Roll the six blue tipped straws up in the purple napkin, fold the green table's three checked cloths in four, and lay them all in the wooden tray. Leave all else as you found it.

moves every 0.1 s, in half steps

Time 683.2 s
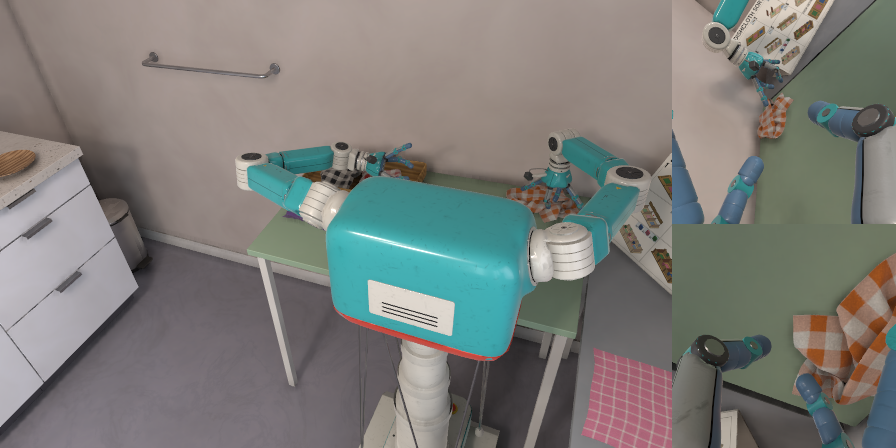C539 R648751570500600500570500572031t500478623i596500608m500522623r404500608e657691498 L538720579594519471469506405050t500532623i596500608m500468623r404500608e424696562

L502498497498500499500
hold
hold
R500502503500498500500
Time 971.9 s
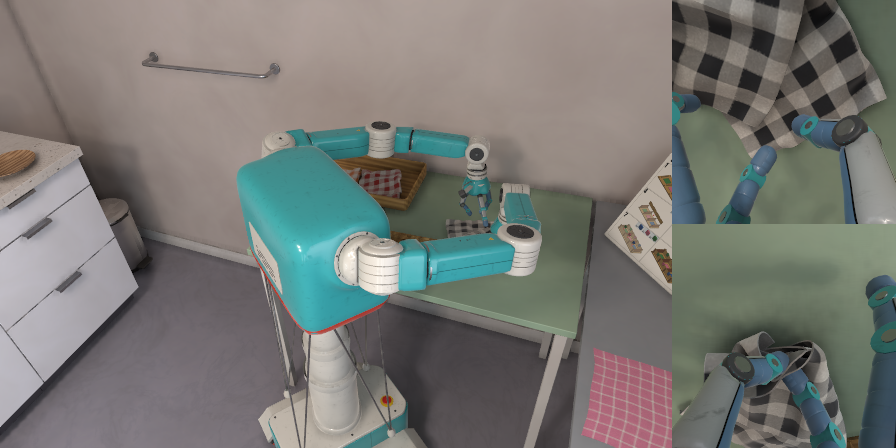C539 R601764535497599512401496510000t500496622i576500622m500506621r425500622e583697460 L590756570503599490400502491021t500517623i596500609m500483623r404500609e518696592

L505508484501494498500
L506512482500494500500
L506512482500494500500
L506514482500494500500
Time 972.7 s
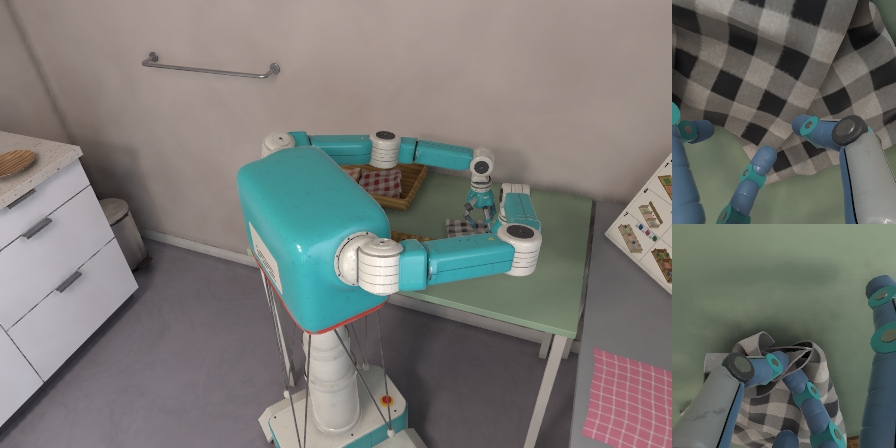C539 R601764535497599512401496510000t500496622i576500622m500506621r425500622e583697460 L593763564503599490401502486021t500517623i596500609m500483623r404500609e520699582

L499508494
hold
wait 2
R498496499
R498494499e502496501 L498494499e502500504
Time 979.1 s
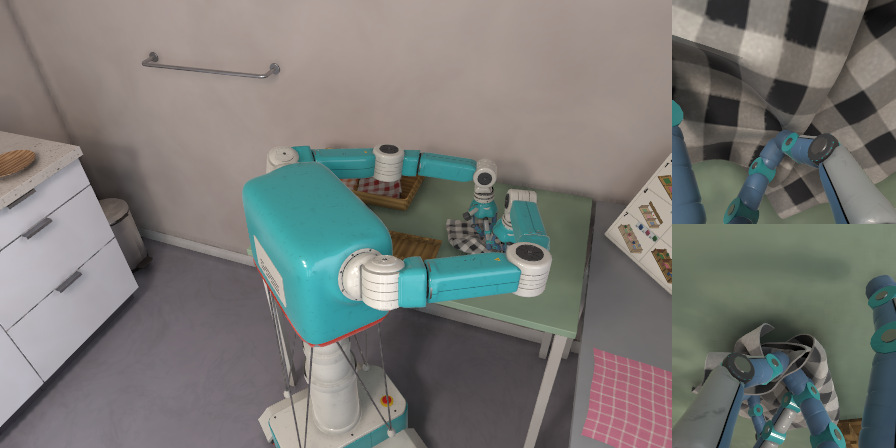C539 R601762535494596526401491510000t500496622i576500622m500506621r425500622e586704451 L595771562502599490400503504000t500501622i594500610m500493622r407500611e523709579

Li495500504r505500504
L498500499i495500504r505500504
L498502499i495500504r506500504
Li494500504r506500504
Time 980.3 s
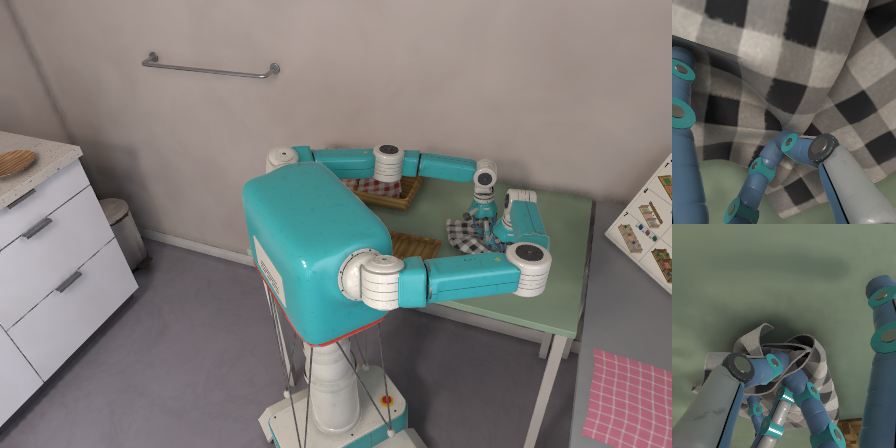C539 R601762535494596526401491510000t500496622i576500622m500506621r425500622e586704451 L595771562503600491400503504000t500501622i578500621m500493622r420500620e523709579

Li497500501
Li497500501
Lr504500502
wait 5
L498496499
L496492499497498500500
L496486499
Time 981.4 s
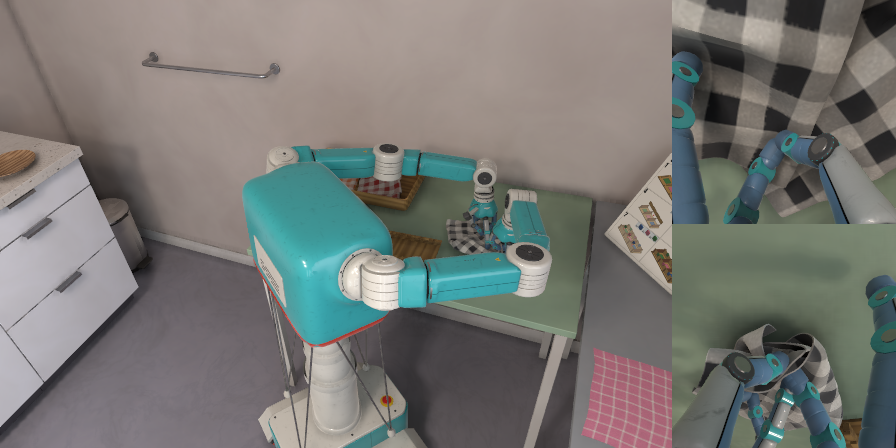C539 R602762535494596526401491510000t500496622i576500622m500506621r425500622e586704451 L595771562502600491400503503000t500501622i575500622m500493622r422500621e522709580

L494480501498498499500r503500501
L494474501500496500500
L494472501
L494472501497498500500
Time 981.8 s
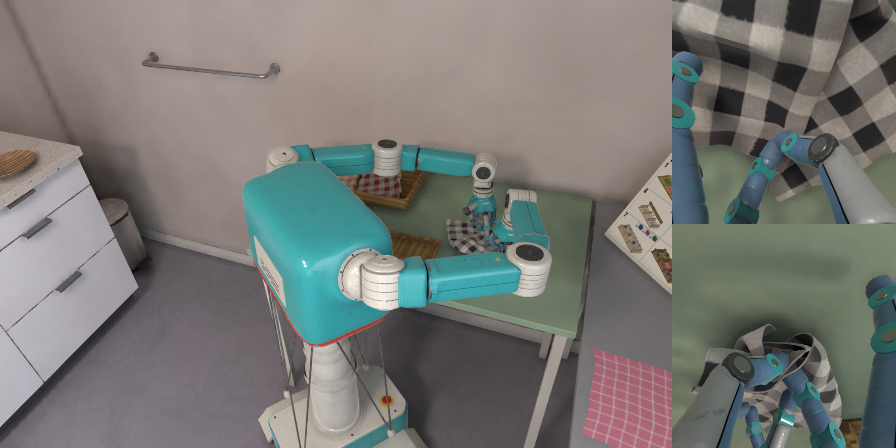C539 R601762535494596526401491510000t500496622i576500622m500506621r425500622e586703451 L594766562503599490400503501000t500501622i575500622m500493622r425500622e522707583

L494472501497496500500
L494474501
L496476502500498500500t500493495i495500502m500513492r505500502
L497480500500498500500t500500499i496500502m500503498
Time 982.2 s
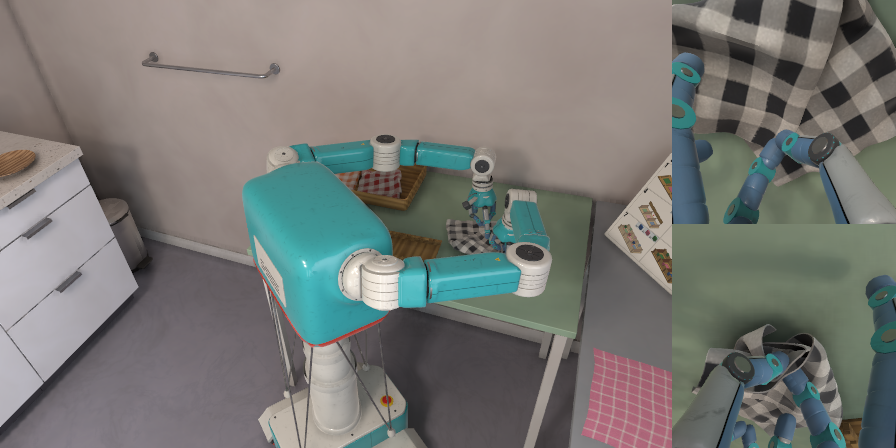C539 R601762535494596526401491510000t500496622i576500622m500506621r425500622e586703451 L593761563503599489400502498000t500502622i573500623m500493622r427500623e522704586

L497486500i503500499r497500499
Li509500496r491500496
L498496499i510500495r490500495
Lt500498499i508500496r492500496
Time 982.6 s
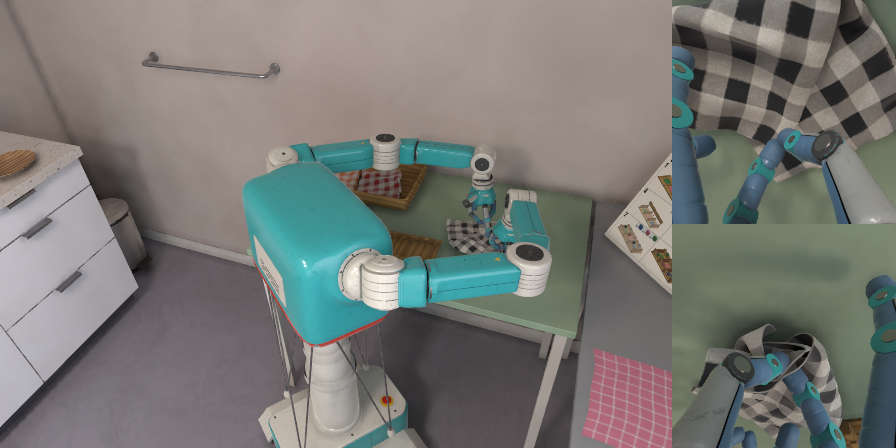C539 R601762535494596526401491510000t500496622i576500622m500506621r425500622e586703451 L593760563503599489400502498000t500503622i579500620m500493622r421500620e522704587

Li506500497r494500497
Li504500498m500503499r496500498
Lt500503500i504500497m500499500r496500497
L498500499503500500500t500512501i508500494m500491501r492500494
L500502497t500517501i510500492m500487501r490500492
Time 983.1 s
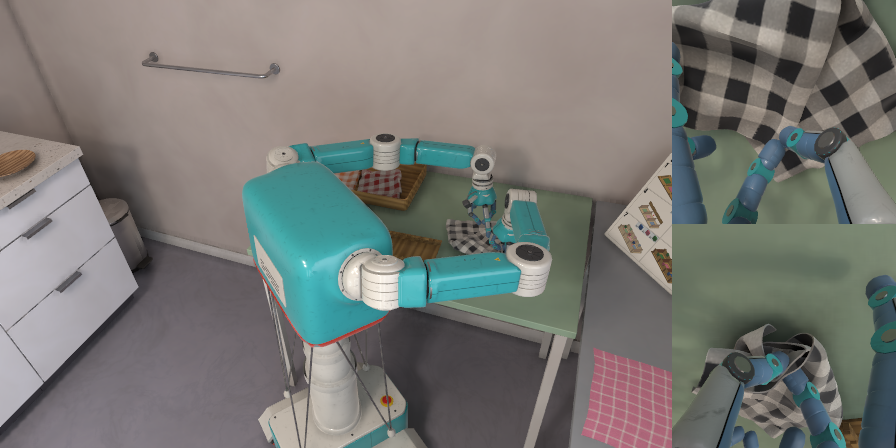C539 R601762535494596526401491510000t500496622i576500622m500506621r425500622e586703451 L593760563503599490400502498003t500507623i588500615m500491622r412500615e522704587

L500504497504502501500t500514500m500488501
L501506498504502501500i505500496r495500496
L500506497504502501500m500497500
L500506497504502501500
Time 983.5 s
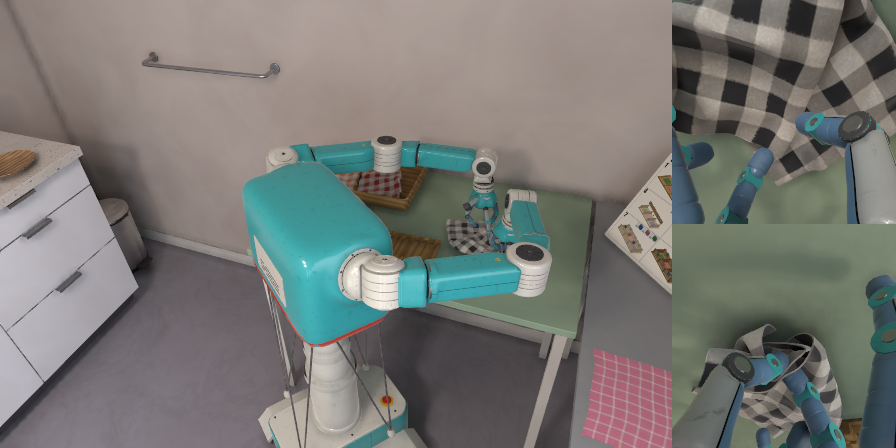C539 R601762535494596526401491510000t500496622i576500622m500506621r425500622e586703451 L594762562502600493400502500028t500521623i596500608m500479623r404500608e522704584

L501508498504502501500
L502508497503502500500t500499501m500501500
L501508496503502500500
L500510497t500499500
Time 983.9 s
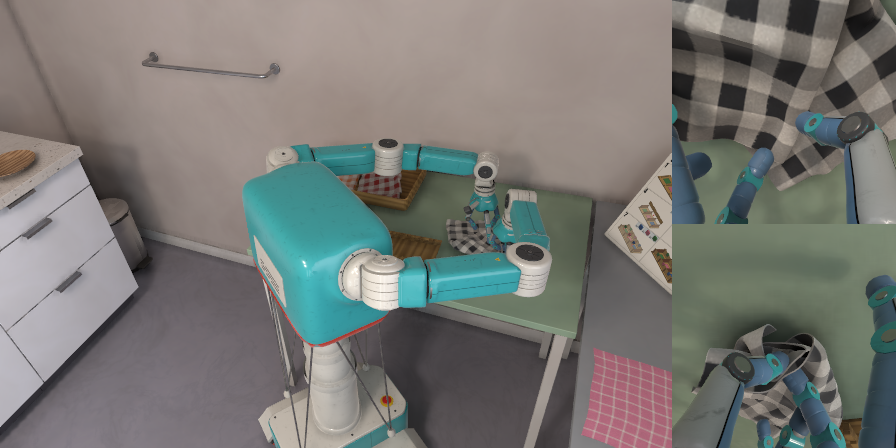C539 R601762535494596526401491510000t500496622i576500622m500506621r425500622e586703451 L594764562501600495400501501027t500520623i596500608m500480623r403500608e523705581

L500510497
L500508500
L500504500
L498500499
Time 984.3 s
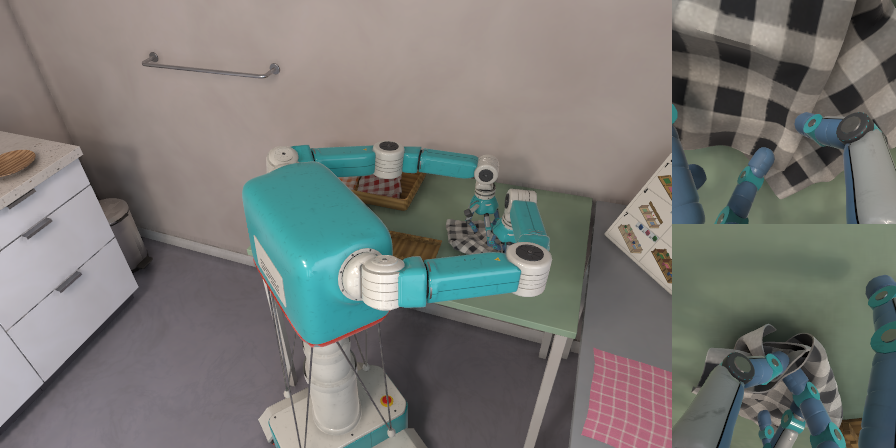C539 R601762535494596526401491510000t500496622i576500622m500506621r425500622e586703451 L594767562501600495400501501026t500520623i596500608m500480623r404500608e523706579

hold
hold
hold
L498504499
L498510499
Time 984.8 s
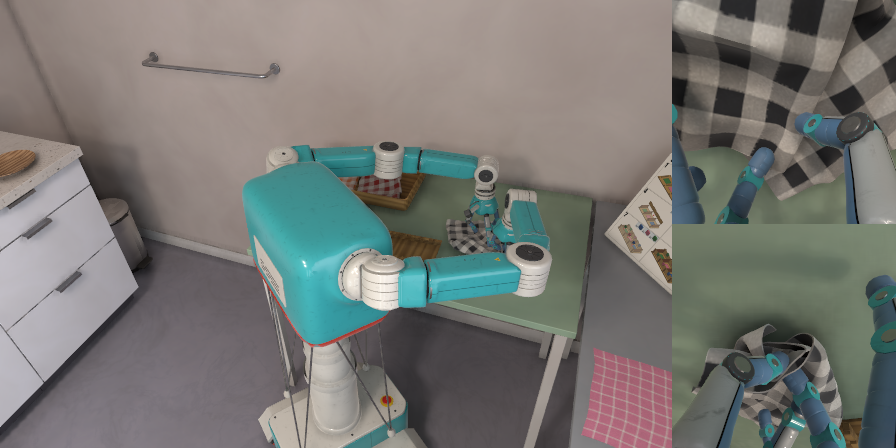C539 R601762535494596526401491510000t500496622i576500622m500506621r425500622e586703451 L594767562501600495400501501026t500520623i596500608m500480623r404500608e523707579

L498512499502500501500
L501510498
hold
L498498499
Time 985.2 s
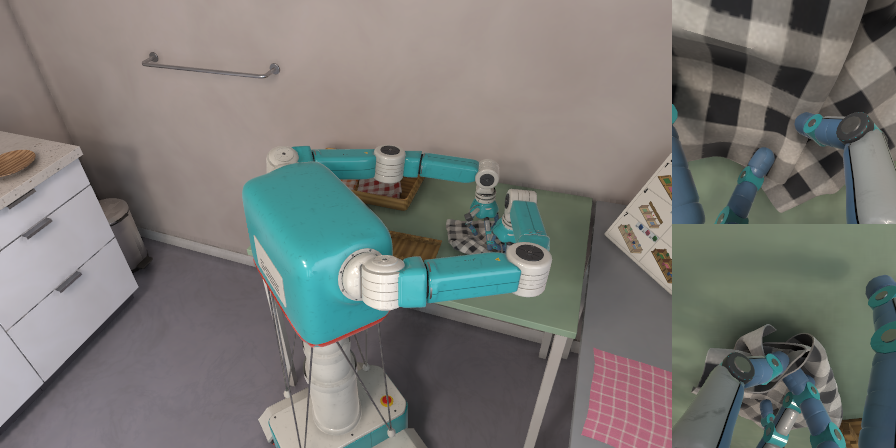C539 R601762535494596526401491510000t500496622i576500622m500506621r425500622e586703451 L595770561501600496400501501026t500520623i596500608m500480623r404500608e523708576

hold
hold
L498498499
L498500499
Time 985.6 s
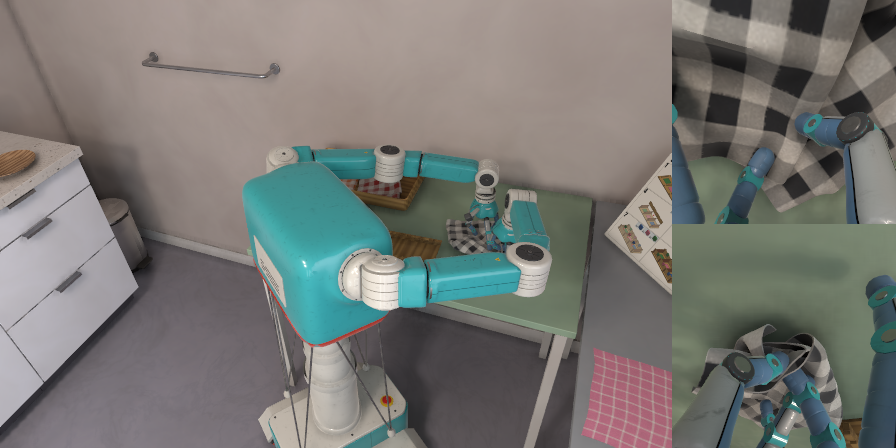C539 R601762535494596526401491510000t500496622i576500622m500506621r425500622e586703451 L595770562501600496400501501026t500520623i596500608m500480623r404500608e523708576

L498502499
L498504499
L498504499
L498504499
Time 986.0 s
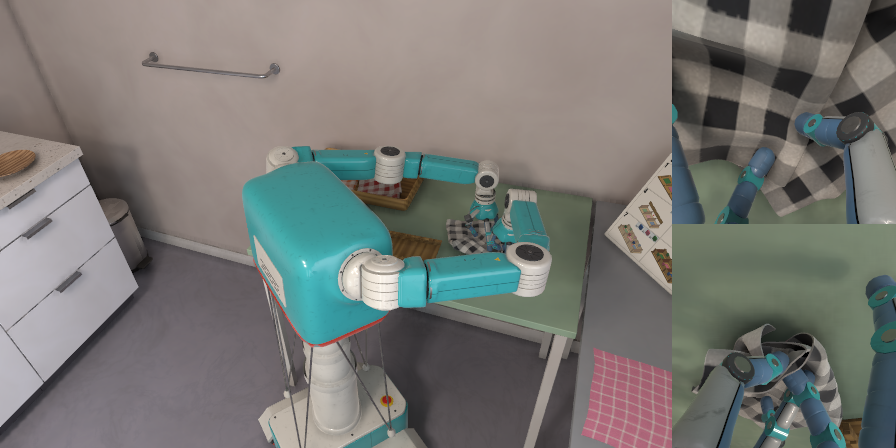C539 R601762535494596526401491510000t500496622i576500622m500506621r425500622e586703451 L595771561501600496400501501026t500520623i596500608m500481623r404500608e523708575

L498504499m500499500
hold
hold
hold
L498504499m500498501
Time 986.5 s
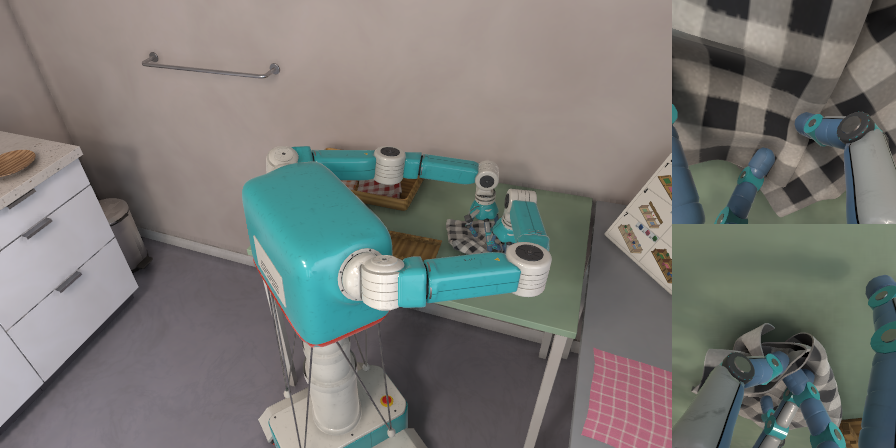C539 R601762535494596526401491510000t500496622i576500622m500506621r425500622e586704451 L595771562501600496400501501026t500520623i596500608m500481622r404500608e523708575

hold
Lt500500501
Lm500498502
hold
Lt500496500m500502501
Lt500494500m500504501
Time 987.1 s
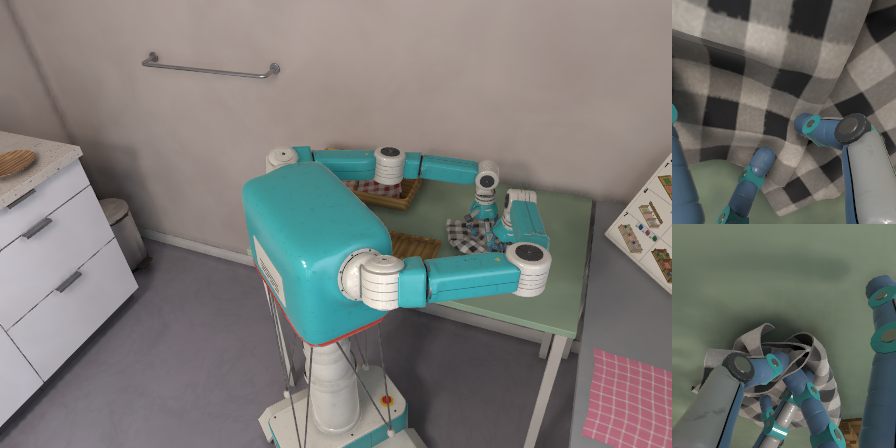C539 R601762535494596526401491510000t500496622i576500622m500506621r425500622e586704451 L595771561501600496400501501023t500518623i596500608m500482623r404500608e523708574

Lm500505500
L496504499t500494500m500505500
L496504499t500494500m500506500
Lt500494500
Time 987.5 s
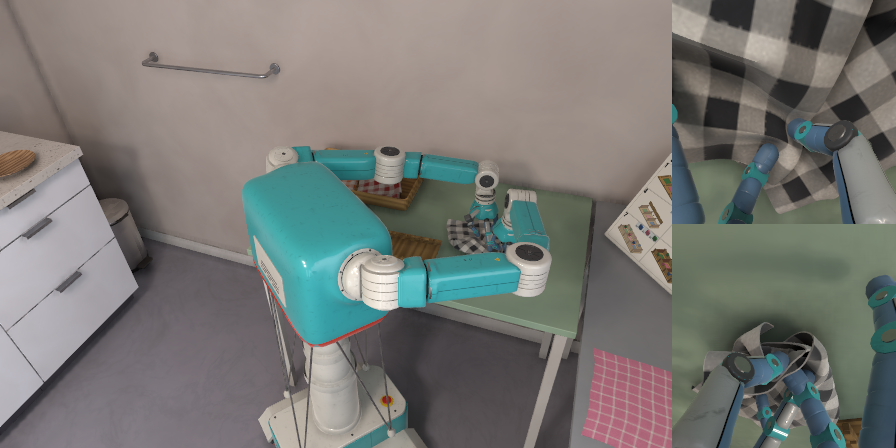C539 R601762535494596526401491510000t500496622i576500622m500506621r425500622e586704451 L595771561501600496400501501013t500512624i596500608m500486624r404500608e523708575

L497504500t500493499m500501499
L497504500t500493499m500500499
Lt500494499
Lt500494499
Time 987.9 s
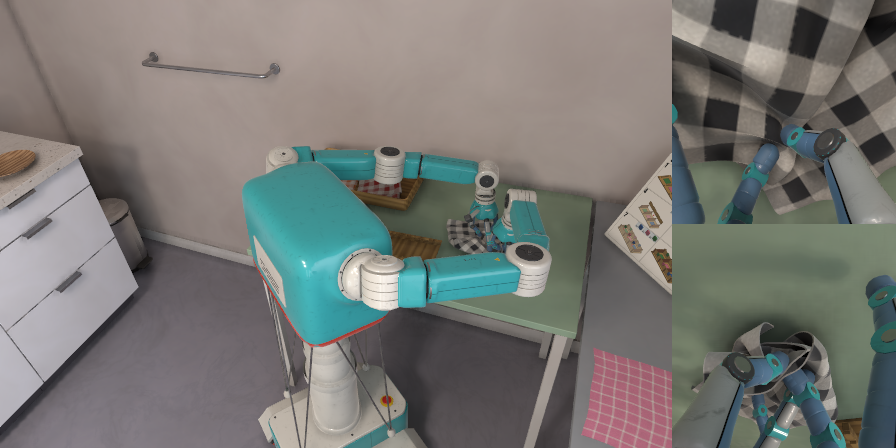C539 R601762535494596526401491510000t500496622i576500622m500506621r425500622e586704451 L595771561501600496400501501007t500506624i596500608m500486623r404500608e523708575

Lt500495497i499500501m500507497r501500501
Lt500487492i496500504m500519490r504500503
Lt500481486i495500504m500528481r505500504
Lt500482486i495500504m500528480r505500504
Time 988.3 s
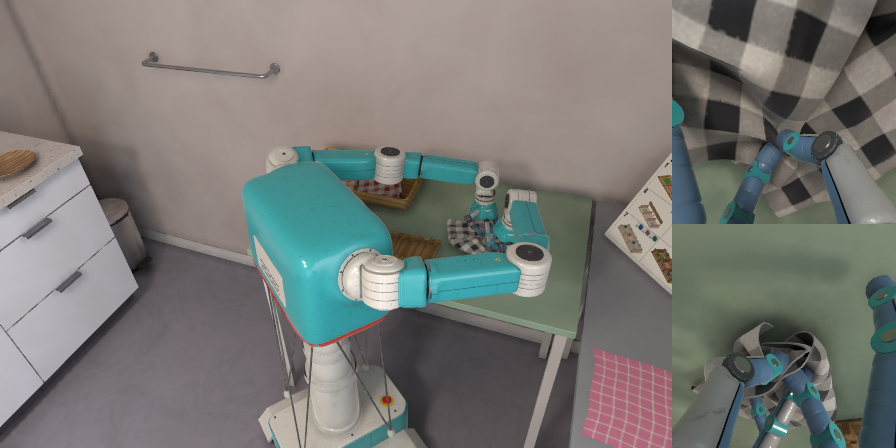C539 R601762535494596526401491510000t500496622i576500622m500506621r425500622e586704451 L595771561501600496400501501000t500502622i592500612m500489621r408500612e523709575

L497502500i495500504m500527480r505500504
Lt500482486i495500504r505500504
L497504500i494500504r506500504
Li494500504r506500504
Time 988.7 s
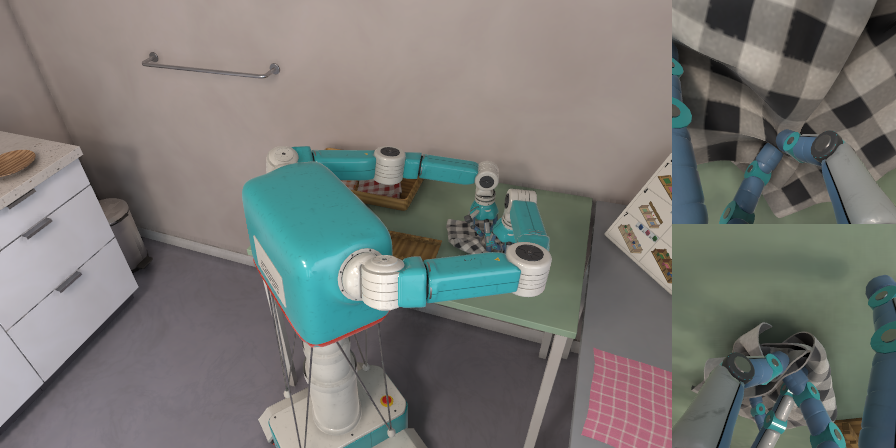C539 R601762535494596526401491510000t500496622i576500622m500506621r425500622e586703451 L595772561501600496400501501000t500502622i588500616m500489621r413500616e523709575

Li495500503r506500504
Li494500503r506500503
Lr505500503
Li495500503r504500502
Li495500502r504500502
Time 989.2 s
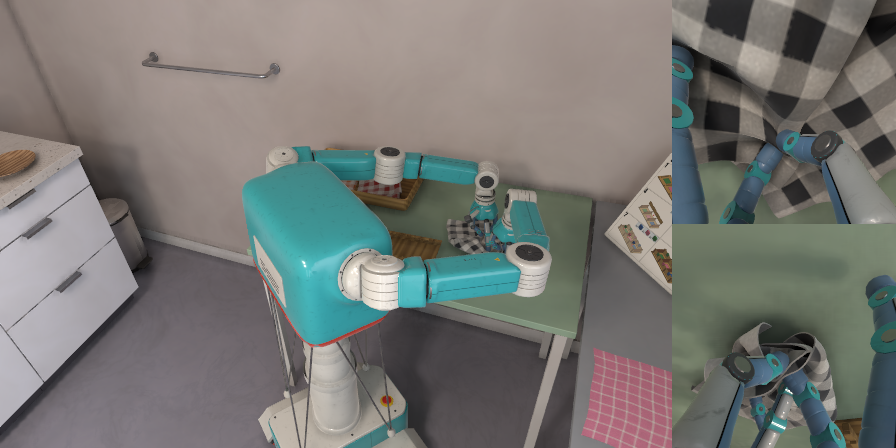C539 R601762535494596526401491510000t500496622i576500622m500506621r425500622e586704451 L595771561501600496400501501000t500502621i580500620m500489621r421500620e523709575

Lr502500501
Lr502500501
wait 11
L497496500
L496494502
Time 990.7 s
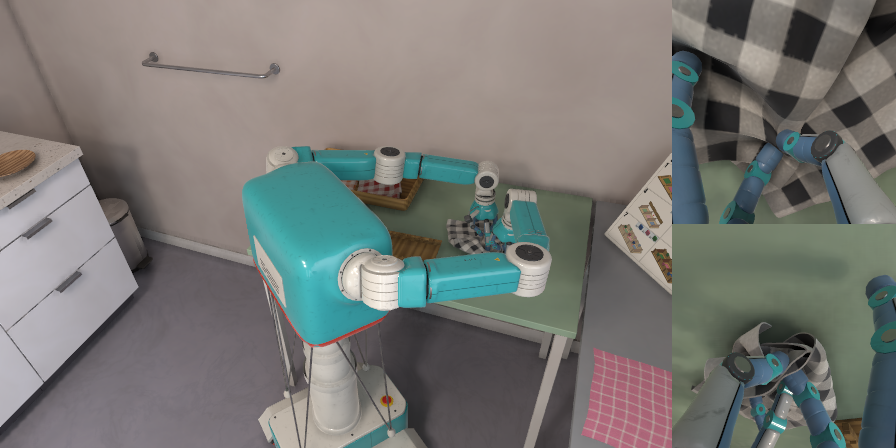C539 R601762535494596526401491510000t500496622i576500622m500506621r425500622e586704451 L595771561501600496400501501000t500502622i576500621m500490621r423500621e523709575

L495488504498498499500r501500500
L493480502
L493476502497498500500r501500500
L493474502496496499500
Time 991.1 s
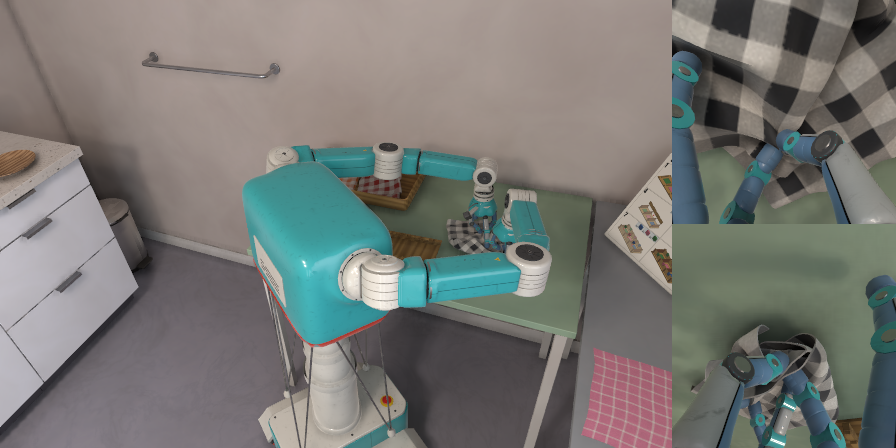C539 R601762535494596526401491510000t500496622i576500622m500506621r425500622e586703451 L594768562501600495400501500000t500502622i576500621m500490621r424500622e522708581

L493472502
L492472504497498500500
L493472502496496499500
L496472502
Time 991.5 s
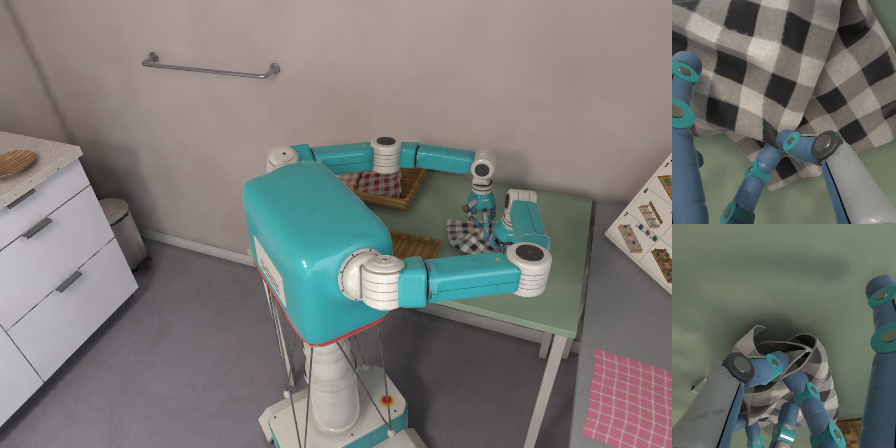C539 R601762535494596526401491510000t500496622i576500622m500506621r425500622e586703451 L593763563502600493400502498000t500502622i576500621m500490621r425500622e521705586

L495476504497498500500
L494478501497498500500
L494482501498498499500
L496486502498498499500
